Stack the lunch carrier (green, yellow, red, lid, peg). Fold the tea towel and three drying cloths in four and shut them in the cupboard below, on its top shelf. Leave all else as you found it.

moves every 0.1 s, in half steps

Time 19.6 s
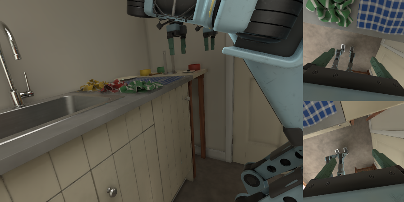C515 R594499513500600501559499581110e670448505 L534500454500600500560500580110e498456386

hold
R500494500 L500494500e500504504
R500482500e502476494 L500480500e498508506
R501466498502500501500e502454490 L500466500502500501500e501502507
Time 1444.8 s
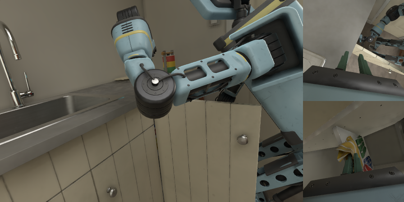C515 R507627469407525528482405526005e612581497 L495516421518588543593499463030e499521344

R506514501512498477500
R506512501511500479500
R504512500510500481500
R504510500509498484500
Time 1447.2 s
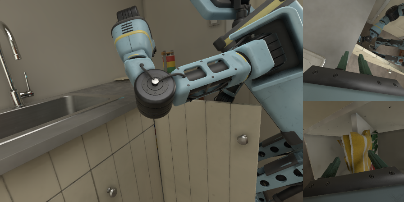C515 R508637470417547530455412516085e610580496 L495516421518588543593499463030e499521344

R498510504500500500507
R495510507
R491512511500500500508
R489510515e488492502
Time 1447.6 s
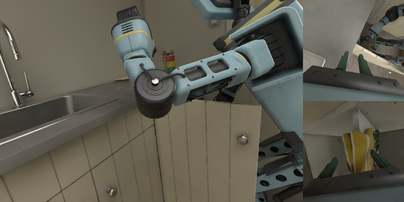C515 R507640472417547530455412516100e609580496 L495516421518588543593499463030e499521344

R492510514e488492503
R494506508e493498501
hold
hold
R500500500
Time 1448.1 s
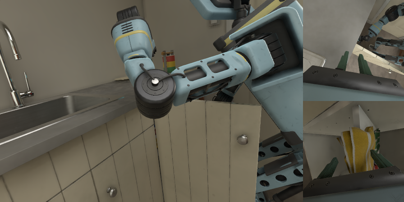C515 R506641473417547530455412516100e607579496 L495516421518588543593499463030e499521344

hold
R502502501
R503502503
R506504507
R507508509
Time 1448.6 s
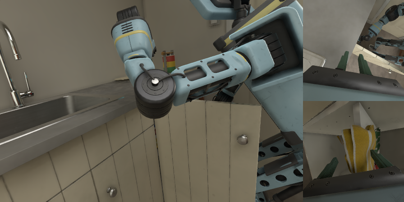C515 R507641474417547530455412516100e608579496 L495516421518588543593499463030e499521344

R509510510
R509508510
R508504508
R505502504
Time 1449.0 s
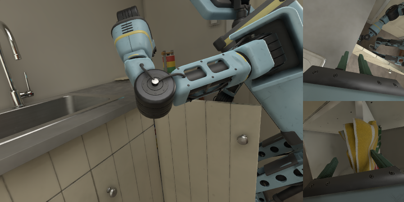C515 R508643476417547530455412516100e609579498 L495516421518588543593499463030e499521344

hold
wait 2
R500502500
R500504500
R500504500
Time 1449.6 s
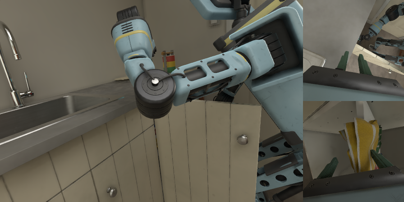C515 R508643476417547530455412516100e609580498 L495516421518588543593499463030e499521344

R500504500
R500504500
R500506500
R496506505
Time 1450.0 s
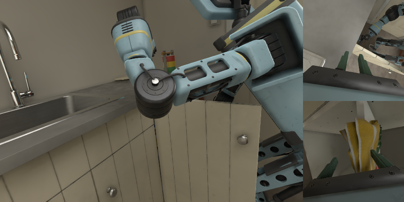C515 R508644476417547530456412516101e609580497 L495516421518588543593499463030e499521344

R492506508
R489506511
R488504512
R488504512
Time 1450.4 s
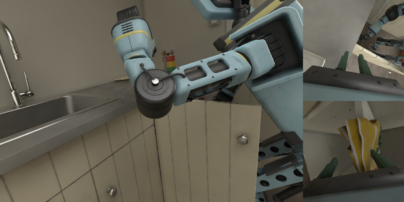C515 R506643478417546530456411516101e608579497 L495516421518588543593499463030e499521344

R488504512
R486504512
R486504512
R488504512
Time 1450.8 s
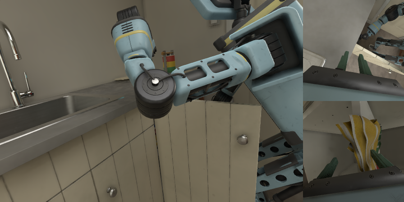C515 R503643480417546530456411516101e606578497 L495516421518588543593499463030e499521344

R488504512
R488504512
R489504511
hold
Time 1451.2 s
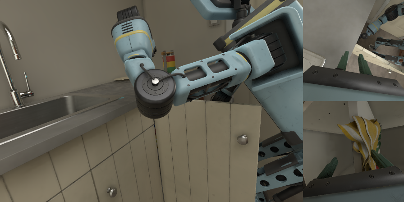C515 R501643482417546530456411516101e605578496 L495516421518588543593499463030e499521344

hold
hold
R499500502
R499498502499500497503
R499490502
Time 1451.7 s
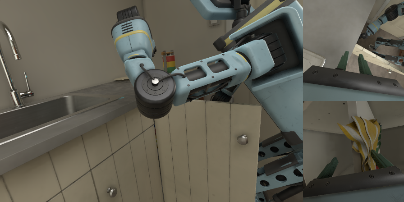C515 R501643482417547530456412516101e605577497 L495516421518588543593499463030e499521344

R500480500498500499507
R502476496
R506476496
R513478490
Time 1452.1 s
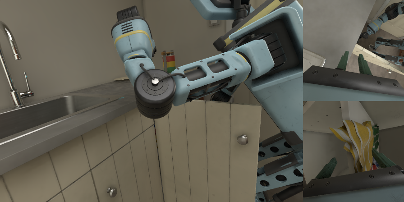C515 R502639482417548530455412517108e606577500 L495516421518588543593499463030e499521344

R519484486500500500496
R525488482
R526490479
R528490479
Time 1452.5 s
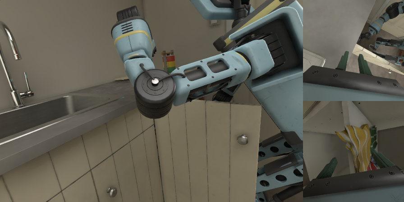C515 R507636478417548530455412517104e610578502 L495516421518588543593499463030e499521344

R528490481500500500496
R525490482498502499500
R524490484496504500497
R519486486490510502500e511504500
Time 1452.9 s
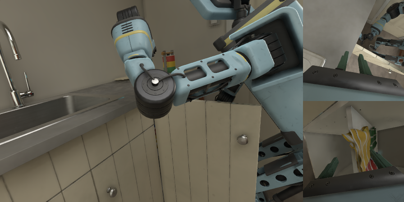C515 R513633474418548530455413519097e614580503 L495516421518588543593499463030e499521344

R513486490485514504497
R510486491481516505500
R509484493476518505497
R507484494476520505500
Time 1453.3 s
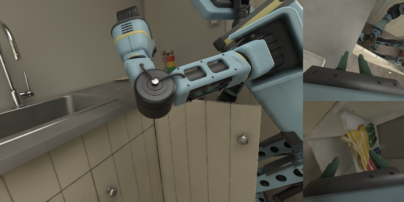C515 R515630472420550532461415536091e617581501 L495516421518588543593499463030e499521344

R508484492476520505500
R508484492478520506500
R509484495478520506495
R509484495476518505500
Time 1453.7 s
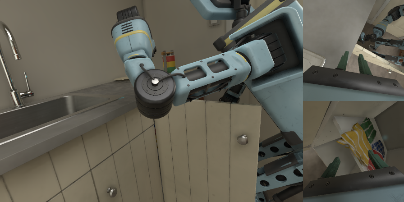C515 R517627471423553535470421553086e619583498 L495516421518588543593499463030e499521344

R509484495475518507497
R508486492476520505500
R508486492478520506497e505504487
R507484494478518506500
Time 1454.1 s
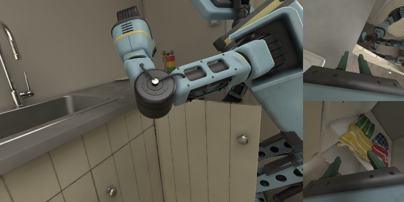C515 R519623469426556536484433572080e622585495 L495516421518588543593499463030e499521344

R506486496476518505497
R503488499476520505500
R499490502478520506500
R496488505478518506500
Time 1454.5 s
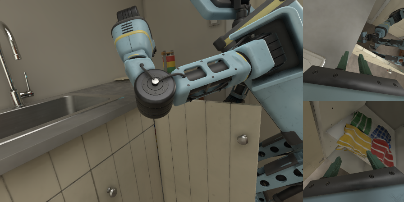C515 R520621469428559536496445583077e623586492 L495516421518588543593499463030e499521344

R496490505476518505495
R496490505476518505500
R496490505476518505500
R497490507476520505500
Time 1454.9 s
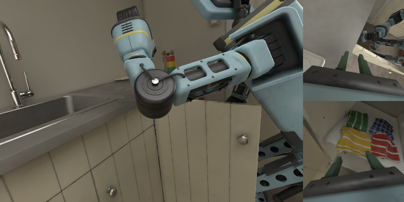C515 R519618470431564535512463592072e624587489 L495516421518588543593499463030e499521344

R495490507478520506495
R496490505478520506500
R496490505476518505500e498502490
R496490505476518505500e497502492
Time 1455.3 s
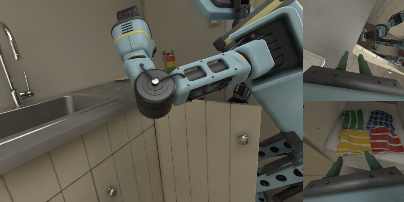C515 R518616471433567533527481594067e624587486 L495516421518588543593499463030e499521344

R495490507478518506495
R496492505479518504500
R496492505481516503500
R497494501488510503500
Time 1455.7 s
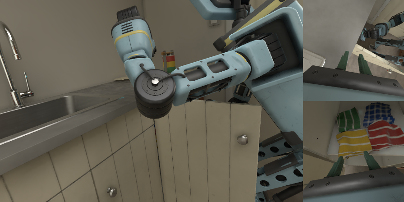C515 R517614473435570531539495592062e624588483 L495516421518588543593499463030e499521344

R500496500493504501500
R499498502497502501500
R499500502
hold
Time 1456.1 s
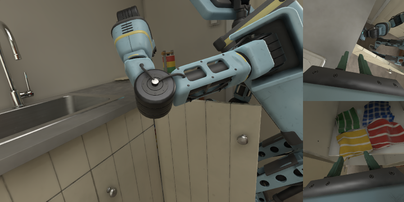C515 R517614473435570530542500591062e624588482 L495516421518588543593499463030e499521344

hold
R497502503
R491504505
R481508514
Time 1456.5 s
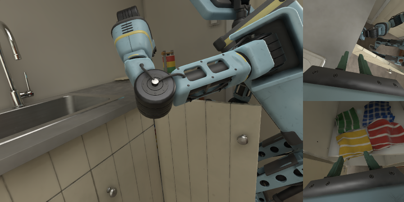C515 R516614474435570530542500591062e623588482 L495516421518588543593499463030e499521344

R471512522502500501500
R464516528501500503500
R461516529
R459516530501500503500
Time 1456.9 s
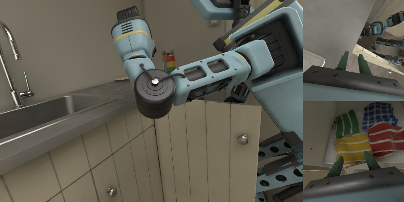C515 R508618480434569531542500591062e618586484 L495516421518588543593499463030e499521344

R460518528e468486514
R461518529501500503500
R465518526
R472520521
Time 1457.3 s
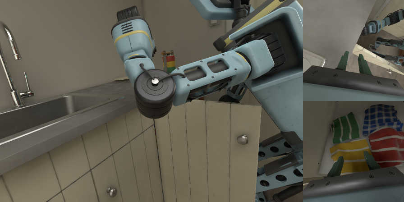C515 R499622486434568531542500591062e612583486 L495516421518588543593499463030e499521344

R478520517
R482522512
R485520509
R492520508
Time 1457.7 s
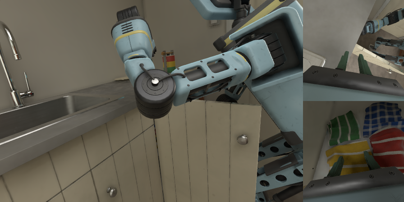C515 R496626488434568531542500591062e608581486 L495516421518588543593499463030e499521344

R496518505
R497516501
R498514499
R501510498
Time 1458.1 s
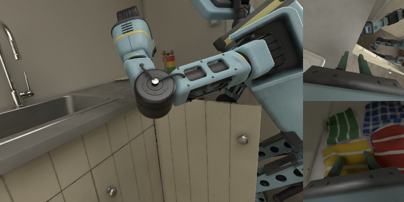C515 R495630489433568531542500591062e607581485 L495516421518588543593499463030e499521344

hold
R500502500
hold
R500500500
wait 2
R500502500
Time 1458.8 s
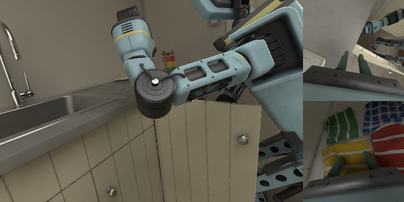C515 R495630488433568531542500591062e607581485 L495516421518588543593499463030e499521344

R500506500
R500508500
R500508500
R502510501
